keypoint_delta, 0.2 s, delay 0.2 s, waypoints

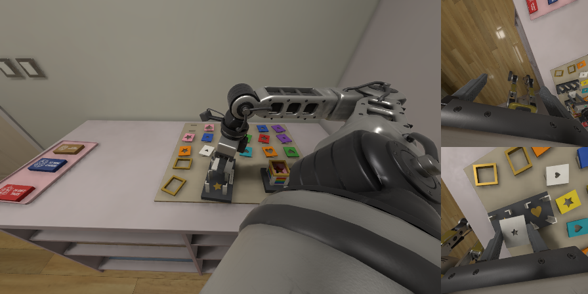R 7 335 321, -19 98 6, 27 -1 96, 50. L -470 -25 41, 0 100 0, 64 0 77, 110. Base. Head -50 40. Camera 1315, 0 64 76, 100 0 0

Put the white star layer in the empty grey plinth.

R482521480507500497490500491 L500500500 B500500500 E503498
